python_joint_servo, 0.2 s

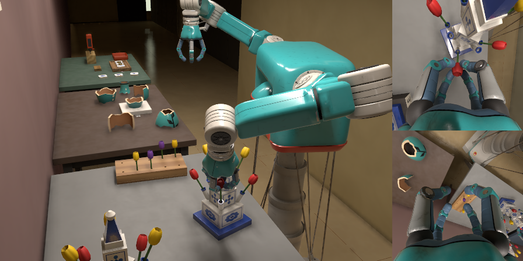R joints 106 59 -65 106 118 -103 -16, 380 -168 371, 0 -1 -100, -2 100 -1, 39, tips 0 -26 123, 26 0 123, 0 27 123, -26 0 123. L joints 51 113 -64 112 -48 71 -115, 312 451 192, -5 -42 -91, -49 -78 39, 16, tips 0 14 123, 15 0 123, 0 -15 123, -15 0 123. Torso joints 458. Base. Camera 386 1239 679, -2 -92 -40, -100 2 0
right.servo_j([1.856, 1.025, -1.136, 1.849, 2.061, -1.798, -0.281])
right.gripper.move(0.039)
right.move_thumb(0.000, -0.026, 0.123)
right.move_index(0.026, 0.000, 0.123)
right.move_middle(0.000, 0.027, 0.123)
right.move_ring(-0.026, 0.000, 0.123)
left.servo_j([0.898, 1.969, -1.109, 1.953, -0.834, 1.242, -2.014])
left.gripper.move(0.016)
left.move_thumb(0.000, 0.014, 0.123)
left.move_index(0.015, 0.000, 0.123)
left.move_middle(0.000, -0.015, 0.123)
left.move_ring(-0.015, 0.000, 0.123)
torso.move(0.458)
base.move(0.000, 0.000, 0.000)

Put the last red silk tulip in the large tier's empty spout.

left.servo_j([0.882, 1.956, -1.119, 1.971, -0.852, 1.205, -2.005])
left.gripper.move(0.001)
left.move_thumb(0.000, 0.012, 0.122)
left.move_index(0.012, 0.000, 0.122)
left.move_middle(0.000, -0.012, 0.122)
left.move_ring(-0.012, 0.000, 0.122)
